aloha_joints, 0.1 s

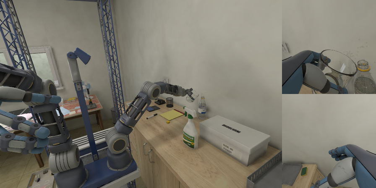R joints 8 -1 -3 74 50 74 26, 627 -40 1456, 1 89 -45, 96 -13 -23, 81, tips 13 -10 103, 18 89 104, 3 90 105, -11 90 102. L joints 91 41 -17 73 -65 -2 120, 59 886 1130, 22 67 -71, 75 -58 -31, 69, tips 13 2 105, 17 -81 106, 3 -79 106, -11 -79 103. Torso joints 525. Camera 882 20 1540, -87 39 -30, 43 90 -9
[1.591, 0.718, -0.305, 1.280, -1.138, -0.029, 2.091, 0.86, 0.013, 0.002, 0.105, 0.017, -0.081, 0.106, 0.003, -0.079, 0.106, -0.011, -0.079, 0.103, 0.145, -0.018, -0.055, 1.290, 0.877, 1.285, 0.453, 1.00, 0.013, -0.010, 0.103, 0.018, 0.089, 0.104, 0.003, 0.090, 0.105, -0.011, 0.090, 0.102, 0.525]

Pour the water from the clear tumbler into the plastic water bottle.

[1.442, 0.688, -0.556, 1.460, -0.949, -0.255, 2.065, 0.67, 0.014, -0.035, 0.103, 0.017, -0.067, 0.107, 0.003, -0.067, 0.105, -0.010, -0.074, 0.103, 0.145, -0.019, -0.055, 1.291, 0.877, 1.285, 0.451, 1.00, 0.013, -0.010, 0.103, 0.018, 0.089, 0.104, 0.003, 0.090, 0.105, -0.011, 0.090, 0.102, 0.525]
